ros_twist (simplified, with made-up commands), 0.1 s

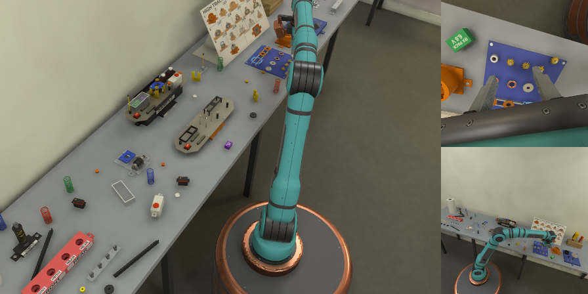R 106 -772 952, 0 1 -100, -13 99 1, 60. Camera 201 1031 2125, 8 -68 -73, -98 -17 6

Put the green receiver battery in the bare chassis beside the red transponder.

twist: {linear: {x: -0.102, y: -0.210, z: -0.011}, angular: {x: 0.02, y: -0.01, z: 0.66}}
gripper: {position: 0.060}
